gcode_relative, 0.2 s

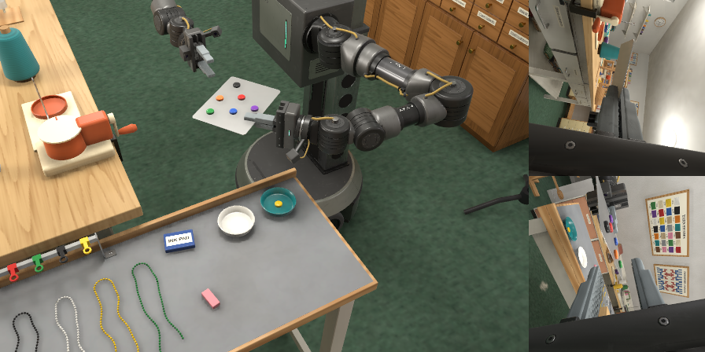R 443 201 191, -1 100 0, 0 0 100, 35. L 437 440 181, 72 -69 -1, 0 -1 100, 1. Camera 831 1289 946, -32 -62 -72, -89 46 0

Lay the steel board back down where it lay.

T1 G91 G1 X-0.1 Y-16.0 Z0.6
T2 G91 G1 X-14.7 Y43.2 Z-8.3 A-0.3 B0.0 C6.3 S0.0
